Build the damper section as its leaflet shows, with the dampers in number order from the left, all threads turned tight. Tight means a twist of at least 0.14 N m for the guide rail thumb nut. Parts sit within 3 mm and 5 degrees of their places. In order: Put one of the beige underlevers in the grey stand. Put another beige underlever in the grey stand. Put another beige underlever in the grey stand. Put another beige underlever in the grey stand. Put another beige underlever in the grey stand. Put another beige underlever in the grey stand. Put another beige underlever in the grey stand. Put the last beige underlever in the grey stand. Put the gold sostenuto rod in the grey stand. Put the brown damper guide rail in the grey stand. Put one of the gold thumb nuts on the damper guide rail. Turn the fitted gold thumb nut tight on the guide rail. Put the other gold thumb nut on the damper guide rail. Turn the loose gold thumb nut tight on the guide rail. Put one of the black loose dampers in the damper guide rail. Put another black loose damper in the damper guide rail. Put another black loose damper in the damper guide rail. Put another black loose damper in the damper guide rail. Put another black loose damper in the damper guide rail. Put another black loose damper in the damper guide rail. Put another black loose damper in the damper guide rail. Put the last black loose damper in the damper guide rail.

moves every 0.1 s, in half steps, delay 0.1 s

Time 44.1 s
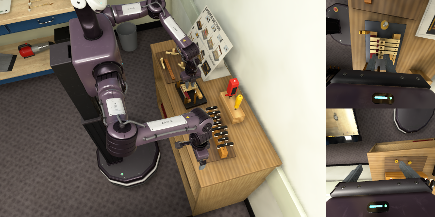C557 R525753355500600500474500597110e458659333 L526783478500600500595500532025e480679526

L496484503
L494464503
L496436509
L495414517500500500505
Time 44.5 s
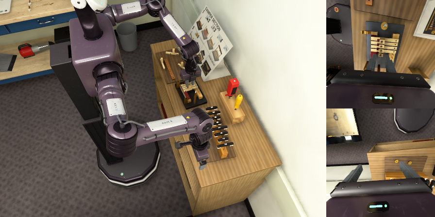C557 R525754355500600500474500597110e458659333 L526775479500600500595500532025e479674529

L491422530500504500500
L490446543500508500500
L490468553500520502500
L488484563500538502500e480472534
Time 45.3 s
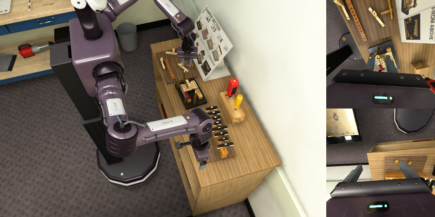C557 R525753355500600500474500597110e458659333 L521763508500600500596500470030e467660549

L480510599500580500500e466500547
L485512580500564500500e470526548
L488520563500544500500e479536539
L489530551500526500500e487534527
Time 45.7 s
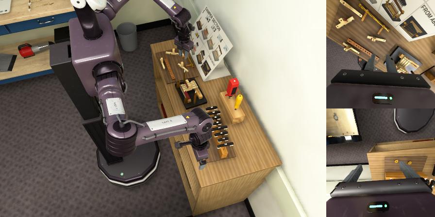C557 R525753355500600500474500597110e458659333 L518766527500600500570500428030e460663560

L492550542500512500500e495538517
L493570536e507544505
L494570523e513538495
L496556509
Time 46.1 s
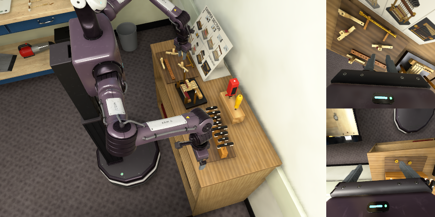C557 R525753355500600500474500597110e458659333 L517778534499600500566500425030e459669563

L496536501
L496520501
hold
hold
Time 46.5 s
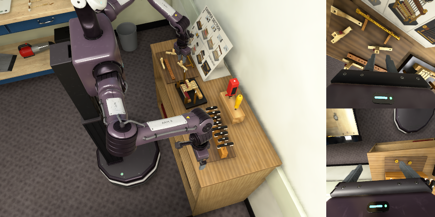C557 R525754354500600500474500597110e458659333 L517785535500600500566500425030e461674562

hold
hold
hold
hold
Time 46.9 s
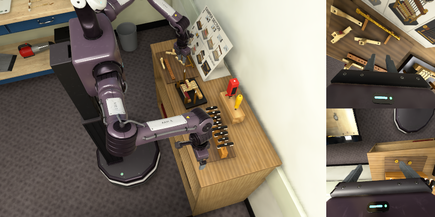C557 R525753355500600500474500597110e458659333 L517785535500600500566500425030e461674562

L494494509500502500500
L492488522e488504512
L487482537500504500500e478510523
L484484544500504500500e476504523
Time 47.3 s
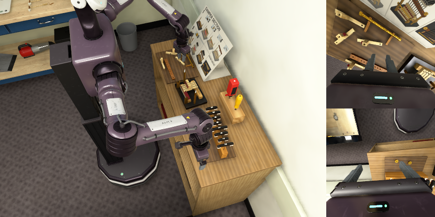C557 R525754354500600500474500597110e458659333 L516783539500600500564500424030e457674565

L488500535e486500513
L492514520500502500500
L495516507
L498510502
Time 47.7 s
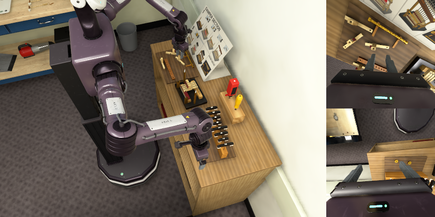C557 R525753355500600500474500597110e458659333 L514784544500600500563500423030e455675567

L498504500
hold
hold
hold
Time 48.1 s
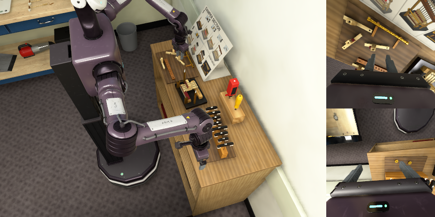C557 R525754355500600500474500597110e458659333 L514785544500600500563500422030e455676567

L494488513500504498500
L493480526500508498500
L490490532500510500500e484508513
L488504531500508500500e488518510
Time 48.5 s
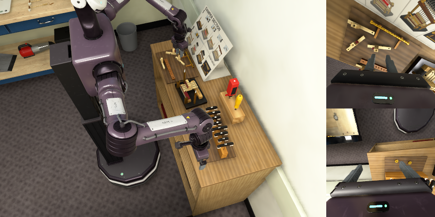C557 R525754354500600500474500597110e458659333 L513783547501600500560500420030e453674569

L490512520
L497510507
L498506502
L498502500
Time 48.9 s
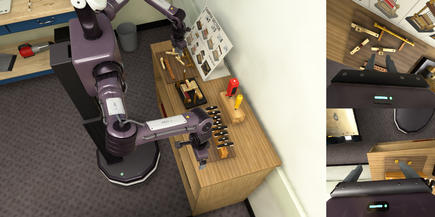C557 R525753355500600500474500597110e458659333 L512785551500600500558500419030e451677570

hold
hold
L496508501
L496520501
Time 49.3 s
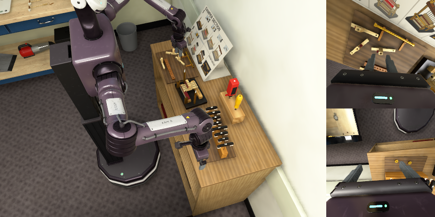C557 R525753355500600500474500597110e458659333 L512786551500600500558500419030e451677570

L498524502
L500522502500500500500
L498518500
L498510500500500500470
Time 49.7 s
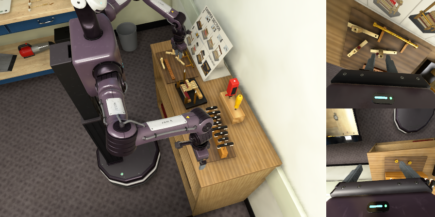C557 R525753355500600500474500597110e458659333 L512791551500600500558500419030e453680569

L496504501
hold
hold
hold
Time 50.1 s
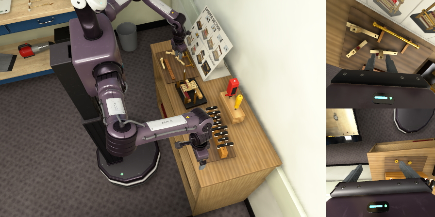C557 R525753355500600500474500597110e458659333 L512792551500600500558500419030e453680569

hold
hold
hold
hold
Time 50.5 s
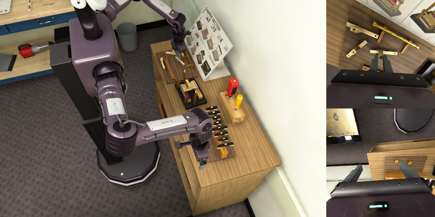C557 R525753355500600500474500597110e458659333 L512792551500600500558500419014e453680569

hold
L498496500
L498484500
L498466500
L500436498
L499412492
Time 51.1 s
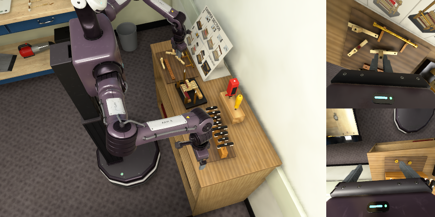C557 R525753355500600500474500597110e458659333 L512788551500600500558500419013e452679570

L500410480
L504424467500498500500e508462488
L508444456500490502500
L509460449500482502500
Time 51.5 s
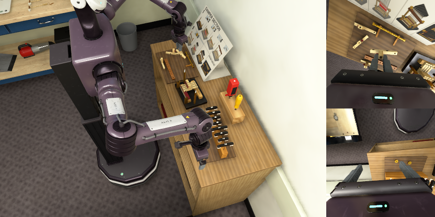C557 R524753355500600500474500597110e458659333 L514769545501600500559500420013e451668569

L509470439500470500500
L513470426500456500500
L515468406500442500500e546484455
L518466391498432500500e554478441
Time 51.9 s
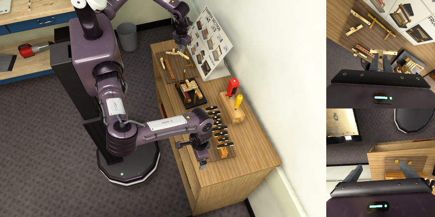C557 R525754355500600500474500597110e458659333 L516762532500600501576500435013e455668566

L520464382500428500500e556472428
L522464380500426500500e554470419
L521464384500428498500e549472413
L518466393500432498500e539472415
